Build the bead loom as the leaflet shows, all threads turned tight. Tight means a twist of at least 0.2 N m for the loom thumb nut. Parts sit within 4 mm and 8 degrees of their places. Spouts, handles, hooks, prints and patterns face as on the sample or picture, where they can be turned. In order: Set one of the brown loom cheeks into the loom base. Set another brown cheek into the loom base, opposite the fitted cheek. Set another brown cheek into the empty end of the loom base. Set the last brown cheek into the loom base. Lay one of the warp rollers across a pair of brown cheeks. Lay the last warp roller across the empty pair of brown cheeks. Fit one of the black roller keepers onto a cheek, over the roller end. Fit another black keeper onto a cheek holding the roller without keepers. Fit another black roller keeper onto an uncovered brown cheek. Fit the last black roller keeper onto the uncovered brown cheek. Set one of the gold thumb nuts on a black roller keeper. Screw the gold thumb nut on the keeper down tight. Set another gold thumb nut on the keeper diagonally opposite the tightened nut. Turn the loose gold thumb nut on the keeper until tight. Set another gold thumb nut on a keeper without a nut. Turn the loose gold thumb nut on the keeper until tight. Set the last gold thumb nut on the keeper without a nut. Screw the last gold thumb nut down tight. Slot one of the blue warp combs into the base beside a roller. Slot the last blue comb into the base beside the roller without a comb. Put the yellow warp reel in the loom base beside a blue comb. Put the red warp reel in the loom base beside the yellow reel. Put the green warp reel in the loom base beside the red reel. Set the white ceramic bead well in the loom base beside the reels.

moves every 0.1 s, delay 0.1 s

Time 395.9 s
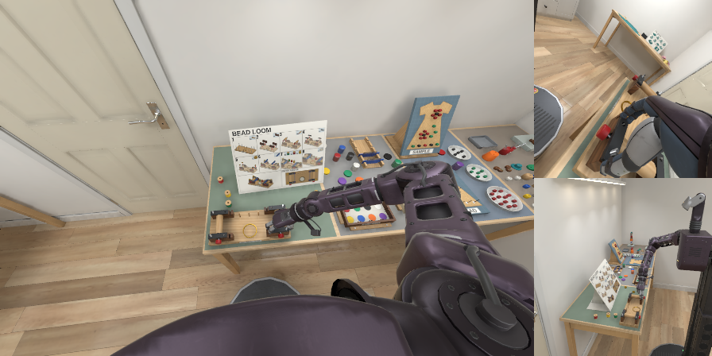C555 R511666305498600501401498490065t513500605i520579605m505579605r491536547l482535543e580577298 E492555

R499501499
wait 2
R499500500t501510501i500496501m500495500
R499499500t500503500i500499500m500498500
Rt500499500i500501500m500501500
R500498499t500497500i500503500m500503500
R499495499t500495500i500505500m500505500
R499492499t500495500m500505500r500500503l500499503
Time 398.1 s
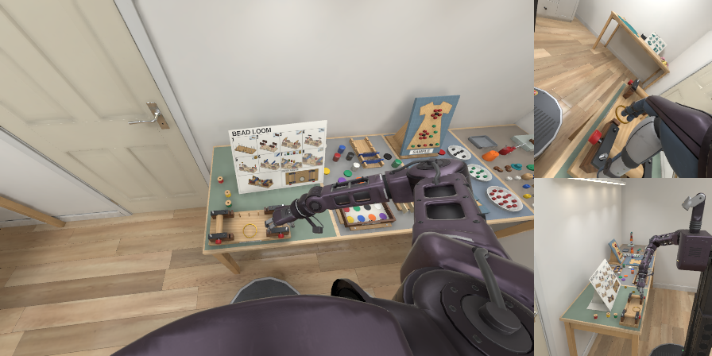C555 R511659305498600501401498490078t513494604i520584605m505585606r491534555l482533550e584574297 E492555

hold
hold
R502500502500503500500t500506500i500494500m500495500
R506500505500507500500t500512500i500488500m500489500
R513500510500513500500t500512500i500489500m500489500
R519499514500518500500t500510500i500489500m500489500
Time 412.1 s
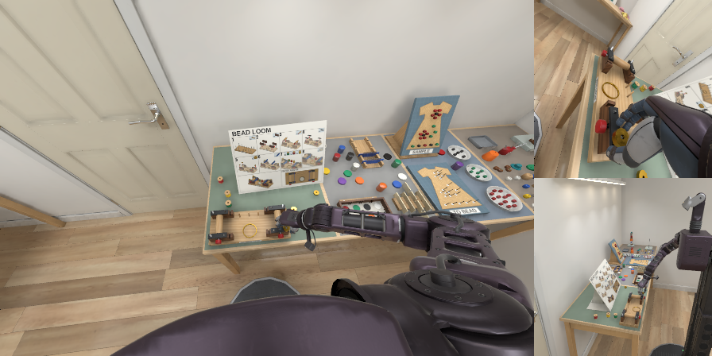C555 R516664305500600499405500531031t513518604i520561605m505561605r491535551l482533547e592585281 E492555

R501499502500461499500l500500502
R500499501500461499500r500500502
R498499500500460500500l501500501
R498499498499453501500l501500501
R498499499499445501500
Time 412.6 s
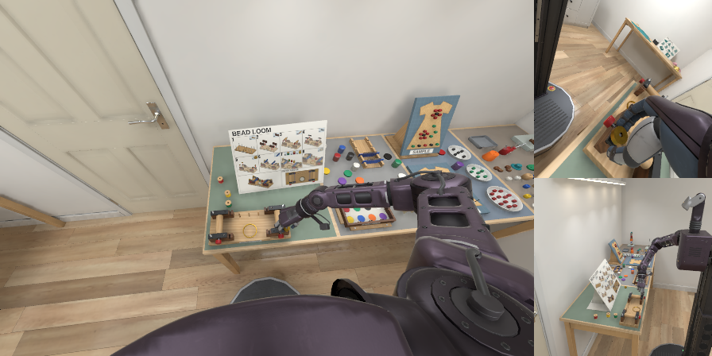C555 R517663306501600500407501464031t513518604i520561605m505561605r491534555l482533549e583580294 E492555

R498499499500441500500r500500501
R498499500500442500500e460502524
R499499500500460499500
R499500500500482499500
hold
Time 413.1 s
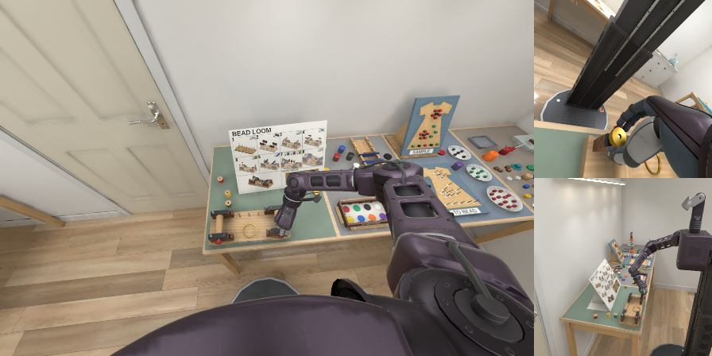C555 R517663305500600500465500407031t513518604i520561605m505561605r491534555l482533550e569582302 E492555

R500500499
hold
R499499499500501500500t500504500i500495500m500495500
R499500499500502500500
R499500499500505500500t500504500i500495500m500495500
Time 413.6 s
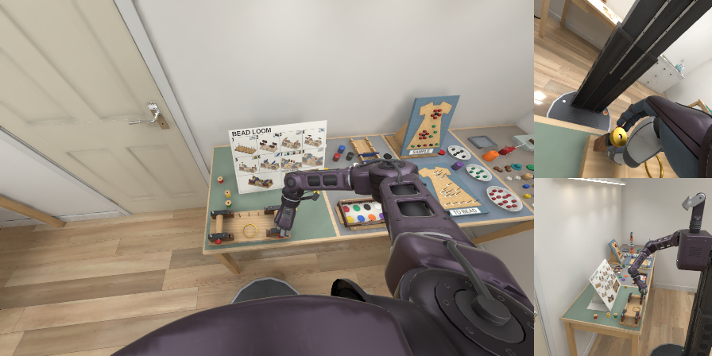C555 R517663305500600500465500406027t513519604i520559605m505559605r491534555l482533550e569582302 E492555

R499500499500509500500t500504500i500495500m500495500
R499499499500515500500t500506499i500497499m500497499
R500500499500524500500t501518494i499492497m500492496r500500498l500500498
R499500499501535500500t503529488i498487495m499487493
R499500499501545500500t504529488i498487495m499487494r500500498l501500498e530496482
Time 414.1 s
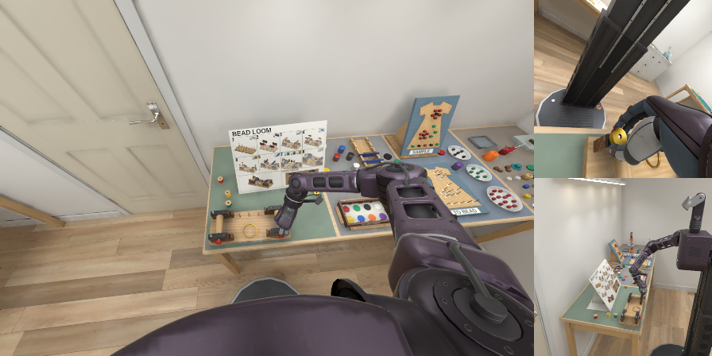C555 R517663305500600500441500419019t512523604i520554605m505555605r491534554l482533549e576582298 E492555

R499499499500550500500t505529488i498485495m499485494r500500498l501500498
R499499499500551500500r500500498
R499500500500549500500t505527489i498486495m500486494r500500498l500500498
R499500499500545500500t504525490i498487496m501488495r500500498l500500498e519499482
R498499498500540501500t503522492i498488496m501490496r500500498e519515469
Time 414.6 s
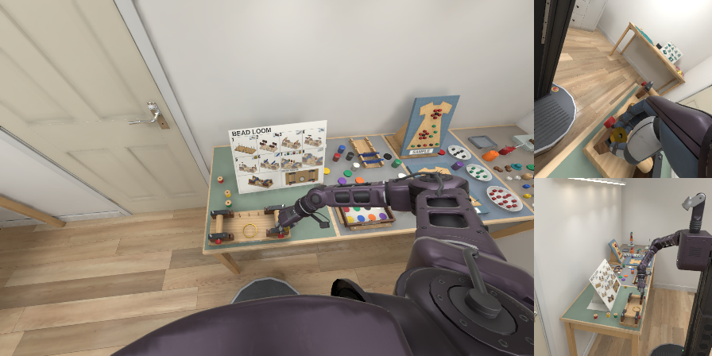C555 R517663306501600500401501490017t513524604i520554605m504554605r492534551l482533546e588579290 E492555

R498499498499540501500t503519494i498490497m501491497r500500498l500501498
R499500498500544500500t503518494i498492498m500492497r500501498
R499500499500549499500t504515495i499494498m500493497r500501498
R499500500501553499500t505513496i499495498m500494497r500501498l500501499
R499500500501555500500i499494498m500493497
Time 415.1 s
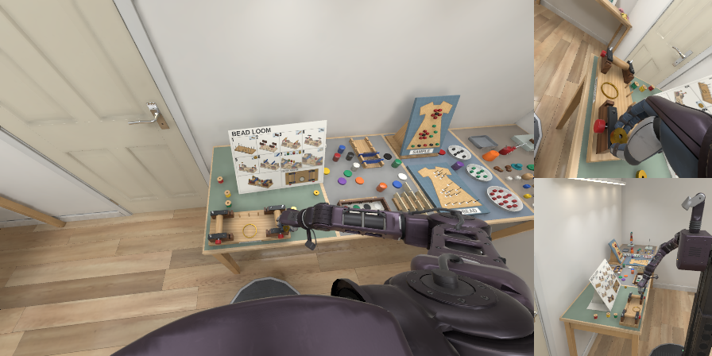C555 R516663305500600499420501560018t511523604i520554605m505555605r492535548l482534544e592595268 E492555

R500499500501556500500t505516495i499493498m500492497r500501499
R500499500500550500500t505521493i498490497m500490496l500501499
R500499499500531499500t505522492i498489496m499489495
R499500499500513499500
R499500500m500490496
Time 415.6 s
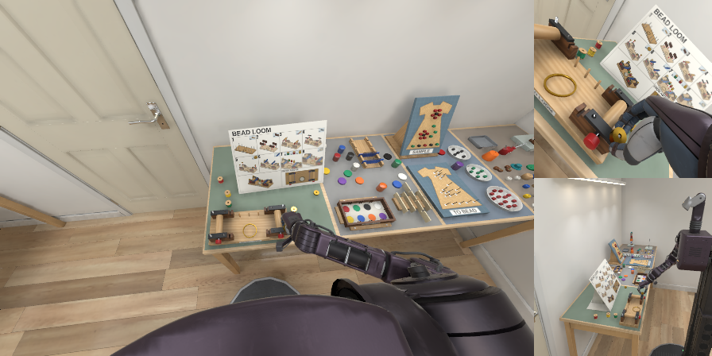C555 R517663306499600500480500598018t513524604i520554605m505554605r492536547l482535543e583609255 E492555

Rt503522492
hold
hold
R499499500
R499499501t502521493
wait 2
R499499500500494500500t502519494i499491498m499492497
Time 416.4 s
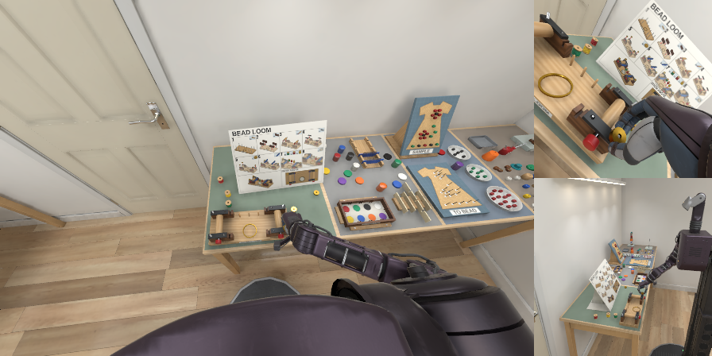C555 R517663306500600500482500598018t514523604i520554605m506554605r492536547l481535543e583610255 E492555

R499499500500485500500t501509498i499496499m500497499
R498500500500468500500t500499500i500501500m500501500e522475521
R498500500500451500500t500497500i500502500m501503500
R499500499499442500500t500496500i500504500m501504500
R500500500499441500500i500504500m500504500
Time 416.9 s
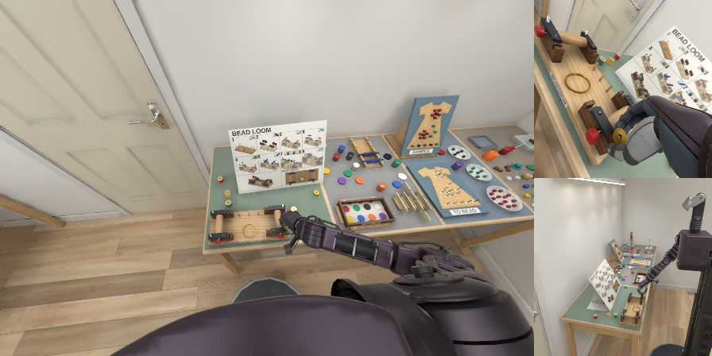C555 R516663306500600500436500577023t514520604i520556605m506556605r492536547l481535543e592597267 E492555

R500499501500448500500t500497500
R500499501500456501500t499499500m500502500r500500501l500499502
R500500500500459500500i500501500r500497503l500499503
R501500501500460500500i500501500m500501500r500498505l501498505
R500500501499461499500t499500500r500499503l500499503
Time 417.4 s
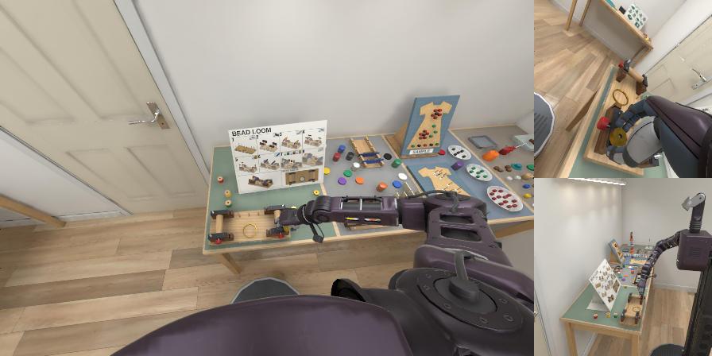C555 R517663306500600501400500504029t513518604i520560605m506560605r492534549l481534545e589580288 E492555

R498499499499460500500i500501500r500500502l500500503
R498499498499453500500r500500502l500500501
R498499498500446500500r500499502l501500501e470505522
R498499499500441500500r500500502l501500501
R498499499500442500500r500500502l500500501
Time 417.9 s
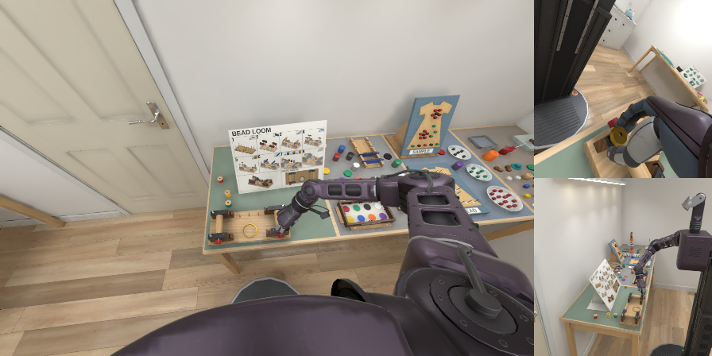C555 R517663306500600501428501431030t513517604i520561605m505560605r492533553l482533548e576581299 E492555

R499499500499460500500l500500501
hold
R500500499500496499500
hold
Rl500499501
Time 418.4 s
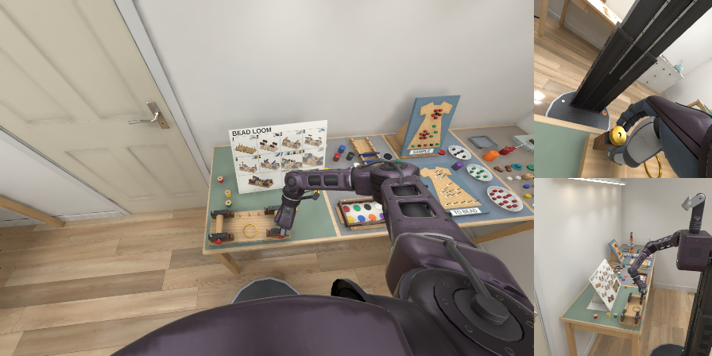C555 R517663306500600500466500406030t513517604i520561605m505560605r492533555l482533549e569582302 E492555

R499500499
hold
R500500498
hold
hold
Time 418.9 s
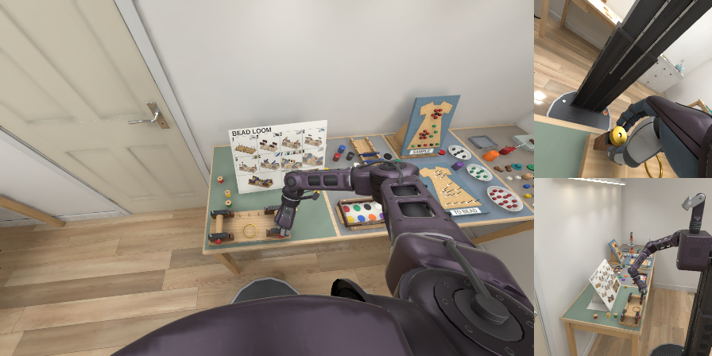C555 R517663306500600500466500406030t513517604i520561605m505560605r492533555l482532550e569582302 E492555

R499500499
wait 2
R499500499500501500500t500505500i500496500m500495500
R499500499500503500500
R499500499500507500500t500505500i500496500m500495500
R499499500501512500500t500504500i500496500m500496500e508497497
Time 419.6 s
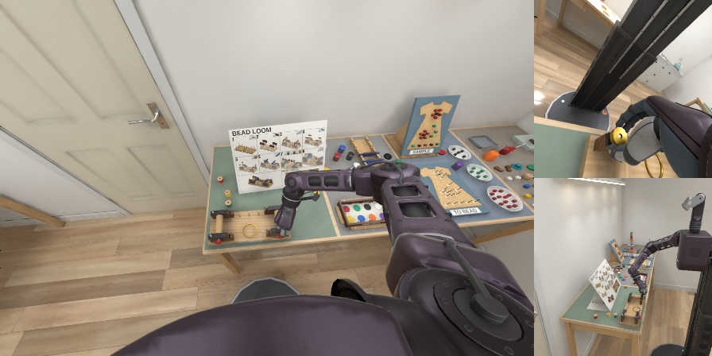C555 R517663305500600500461500408022t513521604i520557605m506556605r492533555l482532550e570583302 E492555

R500499500501521500500t500505499i500498500m500497499
R500500499500531500500t502515496i499494498m499493497r500501498l501501498
R500500499500541500500t503524491i498489496m499488494r500500497
R500500499500548500500t504527488i498487495m499486493e531495480
R499499499500551500500t504527488i498486495r500500498l500500498
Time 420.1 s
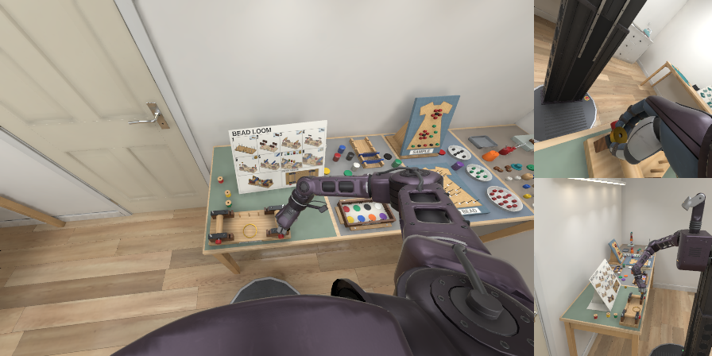C555 R517663306501600500418501443018t512525604i520556605m505555605r492534553l482533548e581581295 E492555

R500499499500551500500t505528488i498484495m500484494r500500498
R499499499500546500500r500500498l500500498
R498499498500541501500m499485494r500500498l500500498e519509474
R498499497500540501500t503525490i498486496m498486494r500500498
R499500498500543500500t503523491i499489496m499489495r500500498l500501498
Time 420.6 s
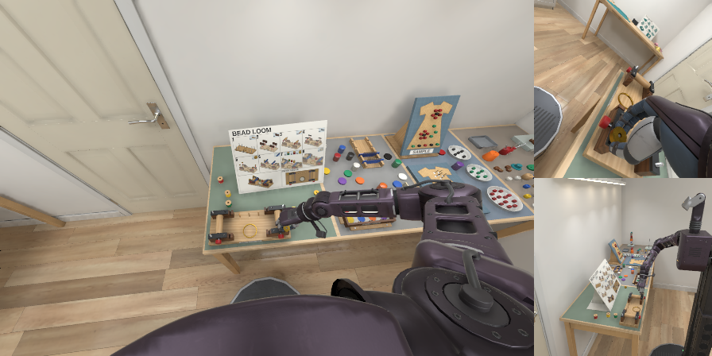C555 R517663305500600499402500518018t512524604i519555605m504554605r492534550l482533546e591583283 E492555

R498500499501547499500t503518494i499491497m500491496r500501498
R498499500501551499500t503516495i499492498m501492497l500501498
R499499500501553500500i499493498
R499499500501555500500t503516495r499501499l500501499
R499499500501554500500m500492497
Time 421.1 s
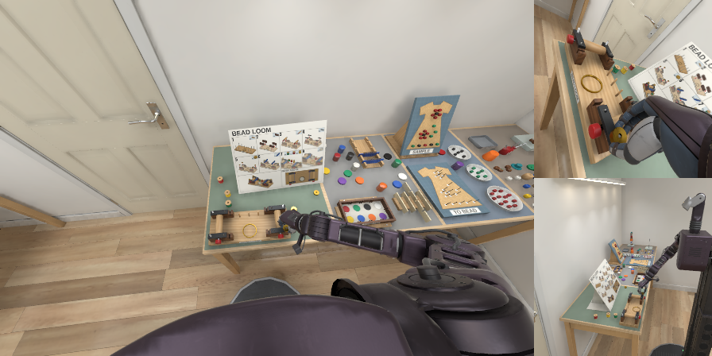C555 R516663306500600498449501586019t512523604i520555605m505554605r492535548l482535543e589602262 E492555

R499499500501539499500t503517495i499492498
R499499500501519499500t503519494m499491496r500501499
Rt503520493i498491497
Rt503519494
hold
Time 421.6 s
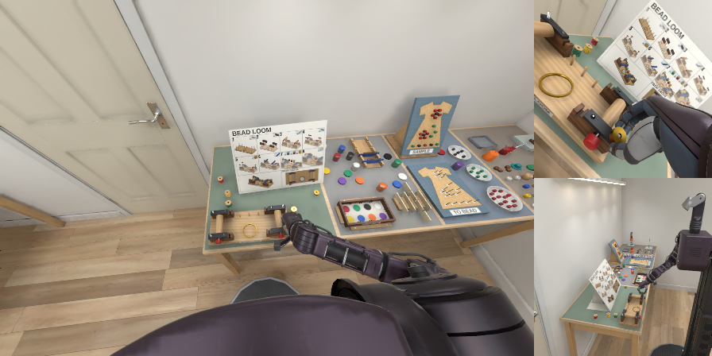C555 R517663306500600499482501598018t513524604i519555605m505554605r491536547l482535543e583609256 E492555

Rt503521493i499490497m500490496
hold
R499499501t502522492
R499498501t502521492
hold
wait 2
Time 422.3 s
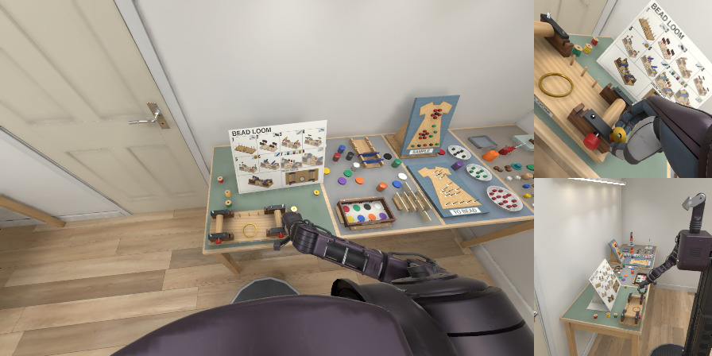C555 R517663306500600499481501598018t513524604i520555605m505554605r491536547l482535543e583609256 E492555

Rt502520493
R499499500500498500500t501512497i499494499m500494498
R499499500500493500500t500502500i500499500m500499500
R499499500500481500500t500498500i500502500m500502500
R498500500500462500500t500497500i500504500m500504500
R499500499500448500500t500496500i500505500m500505500
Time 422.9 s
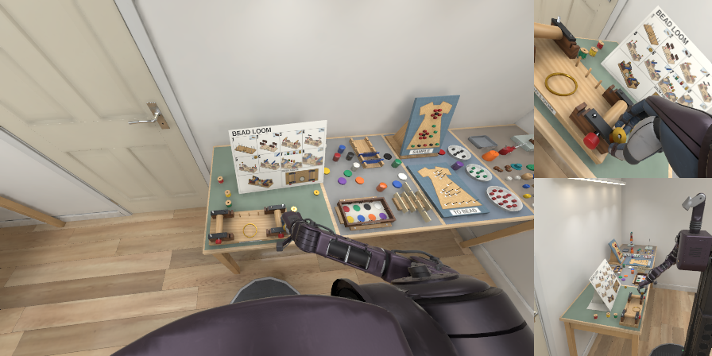C555 R517663306500600500464500593022t513521605i520556605m505556606r491536547l482535543e588604260 E492555

R499500499499441500500t500497500i500503500
R500500500499442500500m500503500r500500501l500500501
R500500501500450501500r500499503l500498502
R501499501500457501500r500497504l501497503
R501499500500460500500i500501500r500499505l500499503
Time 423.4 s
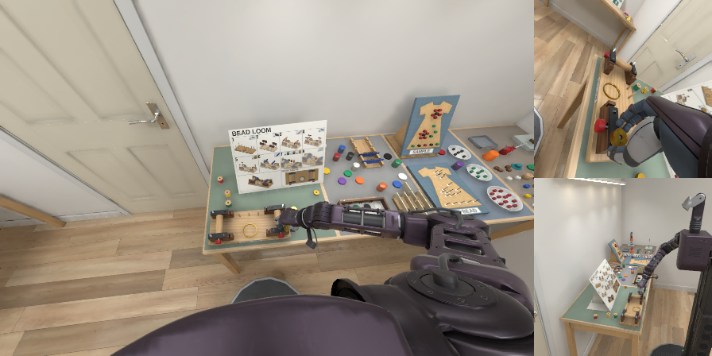C555 R516663306500600500404500527029t513518604i520560605m505561606r492535549l481534544e592585281 E492555

R501500501500460499500m501500500l500500502
R499500500499460499500r500499503l500500501
R498499499499456500500r500500502l501500501
R498499499499449501500r500500502l501500501e473505520
R498499499500443501500l500500501
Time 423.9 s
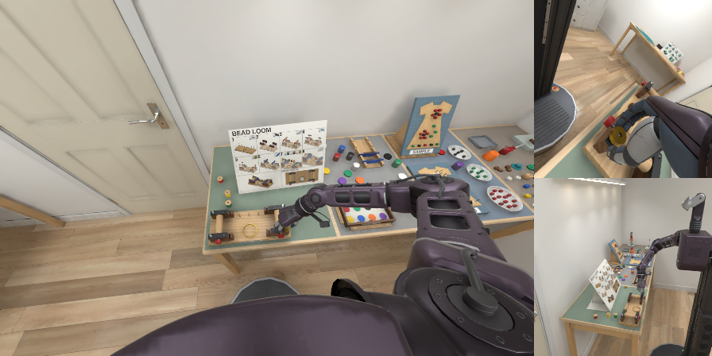C555 R517663306501600500410501457030t513518604i520561605m506561606r492533554l482533547e582582294 E492555

R498499499500441500500r500500501l500500501
R499500499500448499500r500500501l500500501e464502522
R500500499500469499500l500500501
R500500499500488499500l500500501
hold
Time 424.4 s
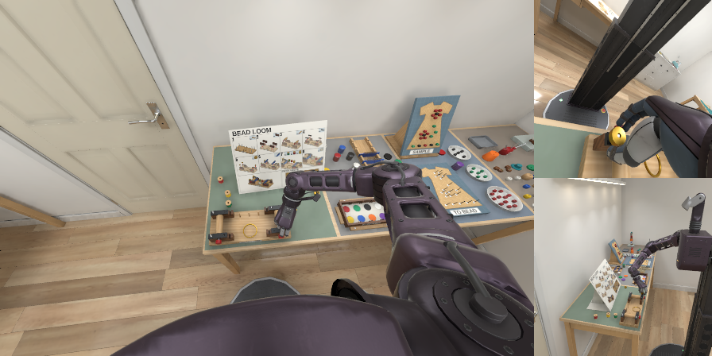C555 R517663306500600500465500406030t513518604i520561605m506561606r492534555l482533549e570582302 E492555

hold
Rl501500501
hold
hold
R499500498
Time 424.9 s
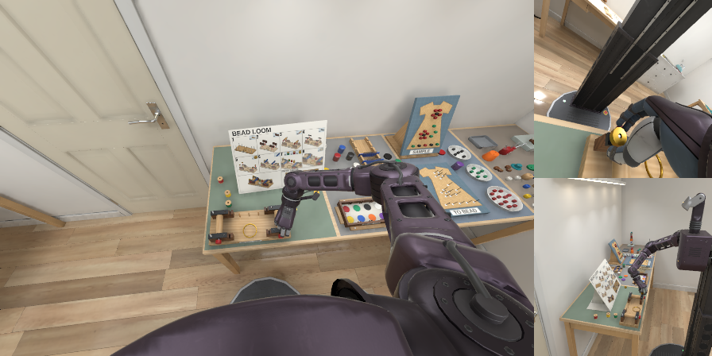C555 R517663306500600500466500406030t513518604i520561605m506561606r492534555l482533550e569583302 E492555

hold
hold
hold
R499500500500502500500t500505500i500495500m500494500
R499500500500504500500
R499500500500507500500t500505500i500495500m500494500
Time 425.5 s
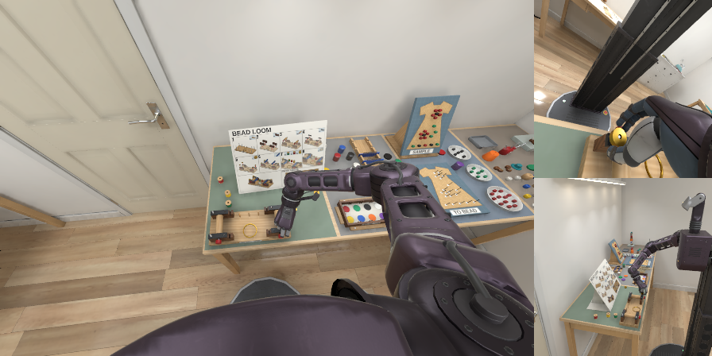C555 R517663306500600500464500407025t513520605i520559605m506558606r492534555l482533550e569583302 E492555

R499499499500511500500t500501500i500499500m500499500
R499499499500521500500t501510498i499496499m499495498r500500499l500500499
R499500499500531500500t502518495i499492498m499491496r500500497l500500498
R500500499500541500500t503523492i498490497m499489495e528496483
R499500499501548500500t503524491i498490497l500500498
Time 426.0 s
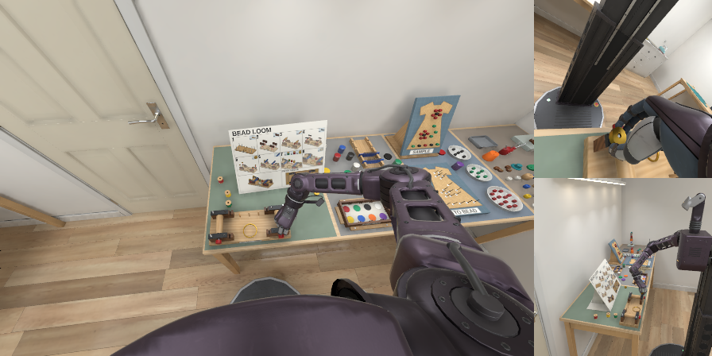C555 R517663306500600500434500425019t512523604i520555605m505554605r492534554l482533549e578582297 E492555

R499500499501550500500t503524490i498489496m500489495r500500498l500500498
R499500499501550500500t503526490i498486496m500487495r500500498
R499500499500547500500t503523491i499487496m500488495r500500498l501501498
R498499498499543501500t503522492i499488497m500489496r500500498e519510473
R497499498499541501500t504521493i498489497r500500498l500500498
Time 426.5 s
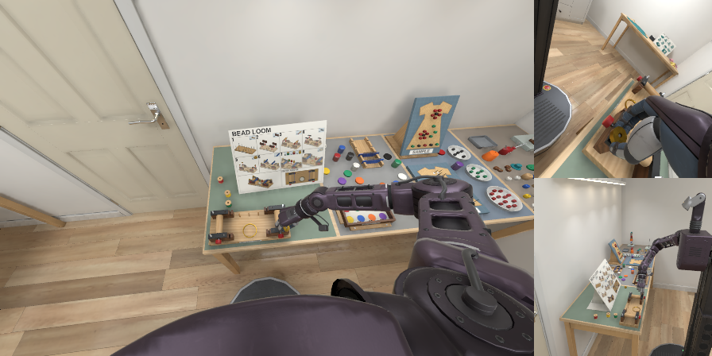C555 R517664306501600500400501498017t511524604i521554605m505554605r492534551l482534546e590582287 E492555

R498500498500544500500t504520494i498492498m500491497r500500498l500500498
R498500499501548500500t505516495i498495498m500493497r500501498
R499500499501552500500t506514496i499496498m500494498
R499500500501554500500t506512497i499497499m500495498l500501499
R499500500500555500500t506513497i499496499m500494498r500501499
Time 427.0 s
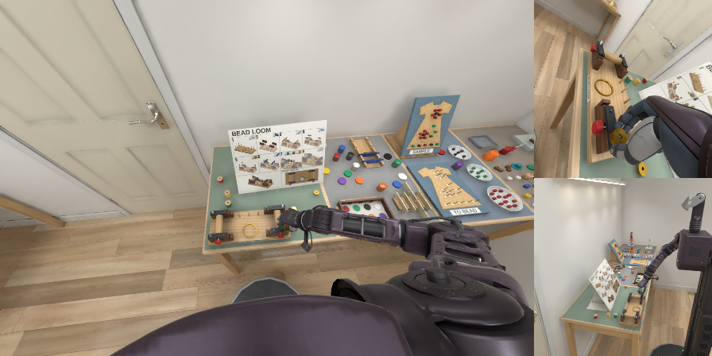C555 R516663306500600499429500570018t511523604i520554605m505554605r492534548l482534544e591599264 E492555

R499499500500554499500t505517495i499493498m499492497
R499499500500537499500t505519494
Ri499492498r499501499
R498500500
hold
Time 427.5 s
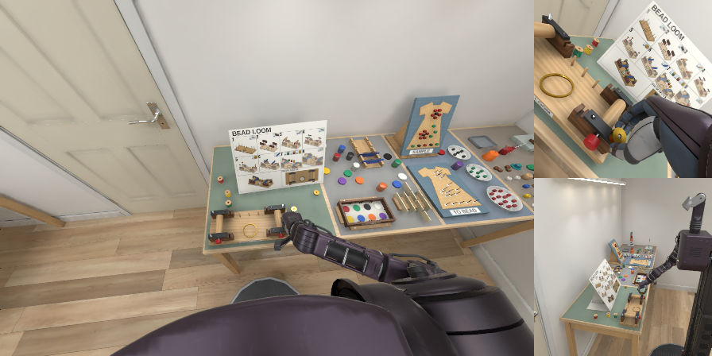C555 R517663306499600500481500598018t512523604i520554605m504554605r492536547l482535543e583610255 E492555

Rt504517495
R498500500500498499500t502510498i499496499m500496499
R498500500500492499500t500501500i500499500m500499500
R498500500500479499500t500498500i500502500m500502500
R498501500499461500500t500497500i500504500m500504500
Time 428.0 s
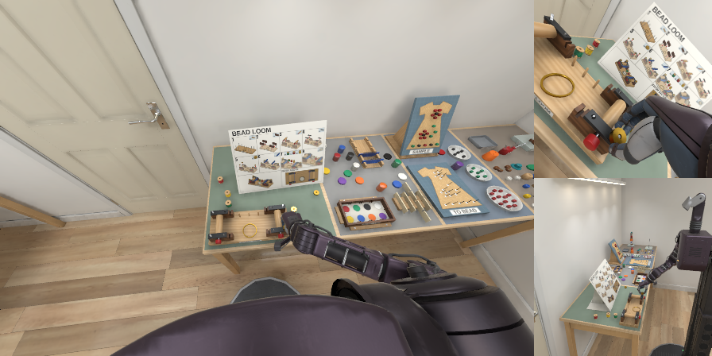C555 R516663306500600501474499597020t512522605i520555605m504554606r491536547l482535543e585608257 E492555

R499501499499447500500t500496500i500506500m500506500r500500501l500500501
R500501500499441500500t501496500m501505500r500499503l500499503
R501500500499443500500t500498500l500499502
R501499501500451500500r500499505l501498504
R501499501500457500500l500500503
